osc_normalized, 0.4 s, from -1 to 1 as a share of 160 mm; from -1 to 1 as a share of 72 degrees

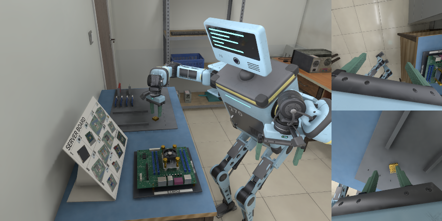R 451 -361 69, -1 1 -100, 31 -95 -1, 48. L 380 379 225, -1 0 -100, 71 -71 -1, 110. Base. Camera 1016 716 751, -44 -76 -48, -86 51 -1

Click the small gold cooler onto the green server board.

[-0.048, -0.137, -0.134, 0.000, -0.003, -0.022, 0.12, 0.000, 0.000, 0.000, 0.000, 0.000, 0.000, -1.00, 0.000, 0.000, 0.000]
